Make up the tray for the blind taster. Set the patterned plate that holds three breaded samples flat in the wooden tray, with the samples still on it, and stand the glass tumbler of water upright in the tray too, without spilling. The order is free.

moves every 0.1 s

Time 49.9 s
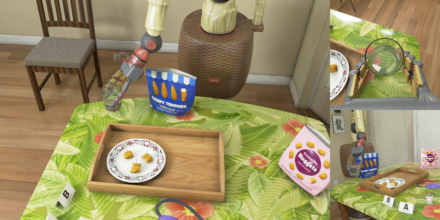C539 R444698516441578479466499594074e511550565

R548492469500491500500
R548492470499491500500
R549492470499491500500
R549493469499490499500
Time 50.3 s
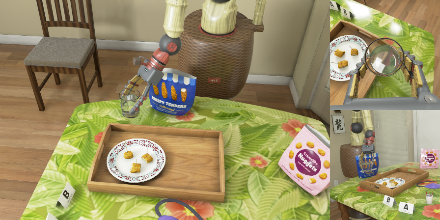C539 R464696504443577471455500589075e522547561

R549494469500490499500
R549494469500490499500
R549495469500490500500
R549496470500489500500
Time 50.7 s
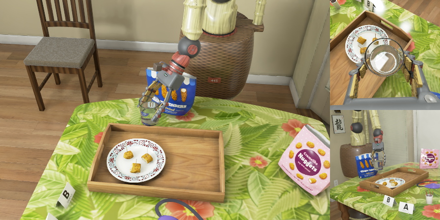C539 R481695492448578465444500583074e533546557

R549497470500489500500
R549497470499488499500
R549499470499488499500
R547502471499488499500
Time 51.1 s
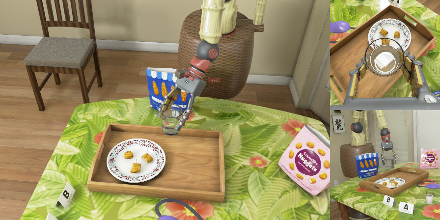C539 R504695478455578456430500572075e543546553

R544505473500488500500
R536514478500490500500
R526522484500492499500
R515532492500495499500
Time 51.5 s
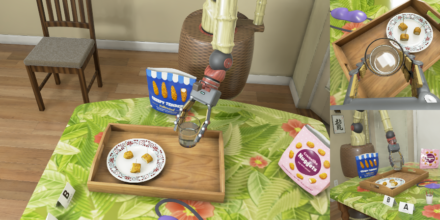C539 R518702469461578451422500562075e550552547

R505534497
R501532501
R499524501
R499515502
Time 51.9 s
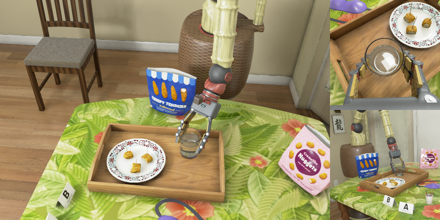C539 R519715469461578451421500562074e550563540

R499509503
hold
R499499501
hold
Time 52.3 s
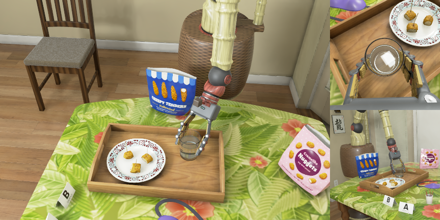C539 R519717469461578451421500562075e549565539

hold
R499500501500500500520
hold
hold
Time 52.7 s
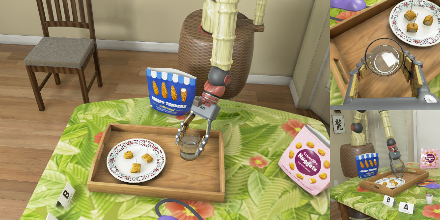C539 R519717469461578450421500562075e549565539

R499500501500500500500
hold
hold
R500498502
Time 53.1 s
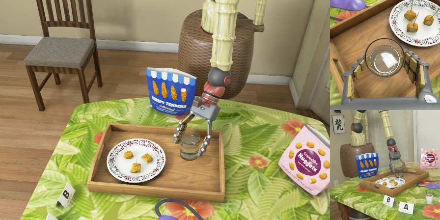C539 R518717469461578451421500562095e549566539

hold
R501496503500500500512
R502493504
R505485508
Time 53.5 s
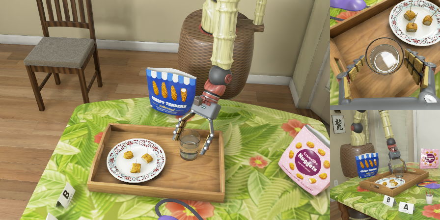C539 R519716470461578451421500562107e550564540

R509476512
R512469516
R513465518
R513462518
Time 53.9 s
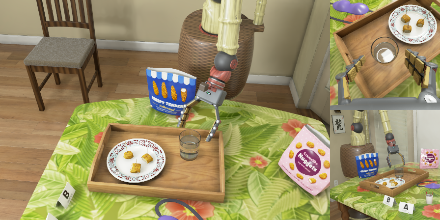C539 R524703476461578450421500562107e553554547

R513459517
R512459517
R510461514
R507469511
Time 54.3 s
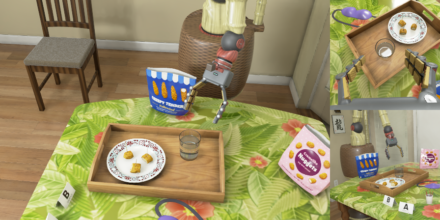C539 R529688483461578450421500561107e557541560

R504479507
R501489504
hold
R499498501
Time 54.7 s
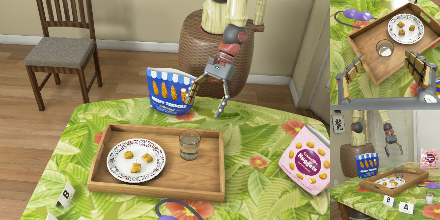C539 R530684484461578451421500562107e557537564

hold
R500498502
hold
hold
R498499502
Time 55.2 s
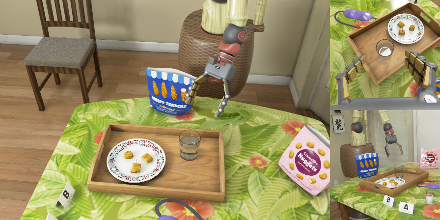C539 R530684484461578451421500562107e557536564

hold
hold
hold
hold
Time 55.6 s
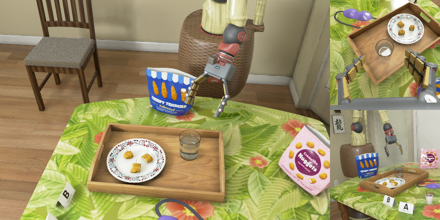C539 R530684484461578451421500562107e557536564

hold
hold
hold
hold
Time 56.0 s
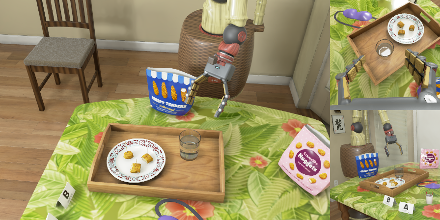C539 R530684484461578451421500562107e557536564

hold
hold
hold
hold
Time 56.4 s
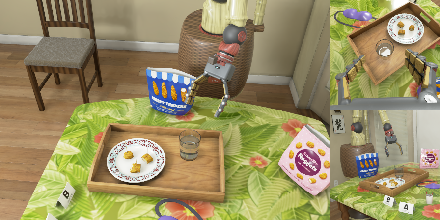C539 R530684484461578451421500562107e557536564

done
